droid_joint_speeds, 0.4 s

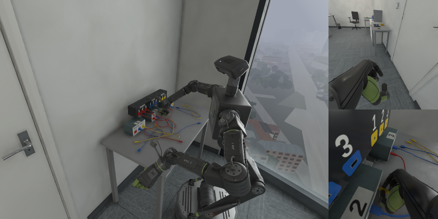R joints 75 60 -106 84 -129 72 -15, 503 -482 773, 45 2 -89, -40 -89 -22, 0, tips 18 36 106, 19 56 108, 7 45 63, -10 43 57, -22 42 51. L joints 46 84 -67 122 20 -63 144, 477 427 912, 60 -22 -77, -34 -94 0, 12, tips 17 -28 106, 18 -66 108, 7 -44 74, -10 -41 66, -21 -39 60. Torso joints 407. Base. Camera 289 983 1609, 11 -88 -46, -99 -15 5

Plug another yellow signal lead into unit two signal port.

[0.00, -0.06, 0.02, -0.13, 0.04, -0.02, -0.07, 1.00, 0.000, 0.000, 0.000, 0.000, 0.000, 0.000, 0.000, 0.000, 0.000, 0.000, 0.000, 0.000, 0.000, 0.000, 0.000, 0.00, 0.00, 0.00, 0.00, 0.00, 0.00, 0.00, 0.88, 0.000, 0.000, 0.000, 0.000, 0.000, 0.000, 0.000, 0.000, 0.000, 0.000, 0.000, 0.000, 0.000, 0.000, 0.000, 0.000, 0.000, 0.000, 0.000]
